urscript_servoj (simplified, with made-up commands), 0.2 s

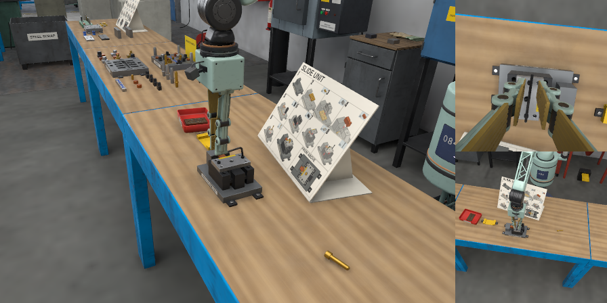R joints 9 52 78 0 50 -7, 946 -149 137, 0 0 -100, -4 -100 0, 22. Torso joints 165. Camera 1316 643 580, -40 -79 -47, -90 44 1
servoj([0.1616, 0.9015, 1.3625, 0.0030, 0.8762, -0.1240])
rq_move(223)
set_torso([0.165])

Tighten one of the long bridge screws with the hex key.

servoj([0.1562, 0.9138, 1.3698, -0.0119, 0.8560, -0.1176])
